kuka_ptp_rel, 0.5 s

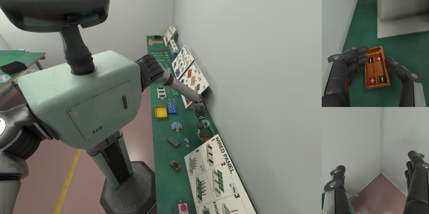R joints 74 29 -28 64 -54 -42 156, 877 -282 560, 88 13 -46, 14 -99 1, 126, tips 0 -75 145, 23 74 147, 0 74 147, -23 74 147. L joints -36 47 22 76 -45 28 84, 362 525 42, 71 -43 -56, -65 -70 -30, 34, tips 0 29 145, 23 -23 146, 0 -23 146, -23 -29 147. Torso joints 892. Base. Camera 460 -109 879, -48 54 -70, 73 69 3

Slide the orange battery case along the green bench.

R: PTP_REL {A1 -0.01, A2 -0.12, A3 -0.19, A4 -0.36, A5 0.37, A6 0.14, A7 -0.30}
L: PTP_REL {A1 -12.19, A2 -8.00, A3 7.79, A4 5.45, A5 4.13, A6 1.08, A7 -0.40}
L: GRIP(30.1)
L: SET_thumb({thumb_x 0.0, thumb_y 3.3, thumb_z 0.6})
L: SET_index({index_x 0.0, index_y 0.2, index_z -0.1})
L: SET_middle({middle_x 0.0, middle_y 0.2, middle_z -0.1})
L: SET_ring({ring_x 0.0, ring_y 0.4, ring_z -0.1})
SET_torso({t1 1.1})
